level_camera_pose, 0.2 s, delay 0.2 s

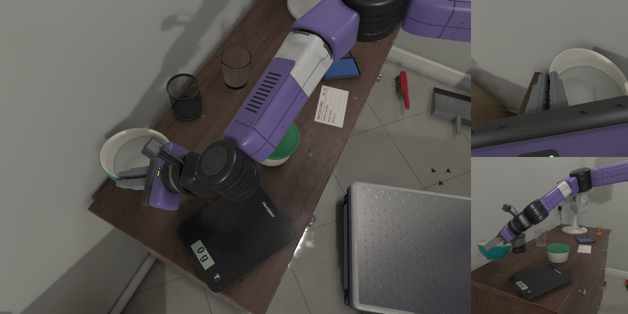R -211 583 243, -79 58 18, 12 -15 98, 6. Camera 714, 1 89 45, 100 -1 0
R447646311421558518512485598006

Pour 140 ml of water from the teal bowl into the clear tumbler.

R449641313420558519512484598000
